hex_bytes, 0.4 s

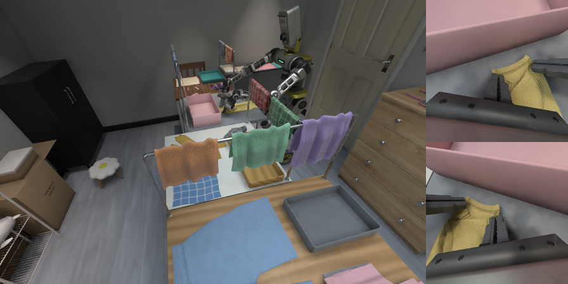R 26 782 1463, -31 81 -49, -73 12 67, 4. L 43 783 1359, -49 83 25, 34 -8 94, 4. Base. Camera 1583, -4 64 77, 100 6 0

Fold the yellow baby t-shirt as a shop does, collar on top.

8487AF6ED7DE8287E2F718448586F182084A81AF62800800800
